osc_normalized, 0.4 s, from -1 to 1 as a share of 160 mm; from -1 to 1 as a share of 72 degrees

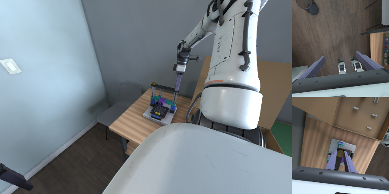R 221 -698 262, 0 0 -100, -16 99 0, 27. L 479 95 192, 0 0 -100, 0 -100 0, 128. Base. Head -60 34. Camera 114 -77 592, 41 -72 -57, -87 -50 0

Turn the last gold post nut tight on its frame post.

[0.000, 0.000, 0.000, -0.003, 0.001, -0.133, 0.41, 0.000, 0.000, 0.000, 0.000, 0.000, 0.000, -1.00, 0.000, 0.000, 0.000, 0.000, 0.000]
